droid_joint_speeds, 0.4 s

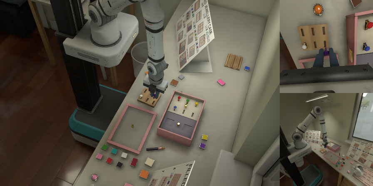R joints 25 41 132 0 7 -110, 398 -155 84, 0 0 -100, 100 -8 0, 14. Torso joints 581. Base. Camera 677 -993 1279, -24 55 -80, 92 39 0

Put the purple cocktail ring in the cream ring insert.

[-0.16, -0.03, -0.62, -0.01, 0.64, 0.06, 0.95, 0.000, 0.000, 0.000, 0.000]
